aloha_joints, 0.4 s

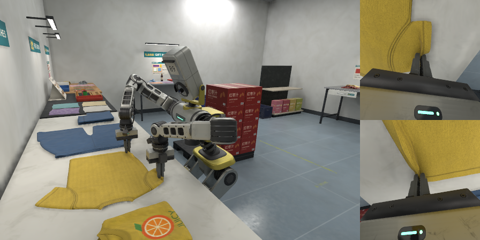R joints 128 22 -129 111 -61 60 -20, 386 -90 815, 0 0 -100, 100 -2 0, 4. L joints 127 61 -124 136 -78 78 -23, 307 221 815, 0 1 -100, -100 2 0, 4. Torso joints 240. Base. Camera 581 997 1295, -41 -87 -27, -91 42 1
[2.218, 1.067, -2.163, 2.366, -1.370, 1.360, -0.403, 0.03, 2.239, 0.392, -2.251, 1.946, -1.062, 1.048, -0.355, 0.03, 0.240, 0.000, 0.000, 0.000]

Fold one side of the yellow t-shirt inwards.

[2.245, 1.067, -2.134, 2.350, -1.323, 1.393, -0.419, 0.04, 2.241, 0.389, -2.245, 1.937, -1.051, 1.063, -0.361, 0.04, 0.240, 0.000, 0.000, 0.000]
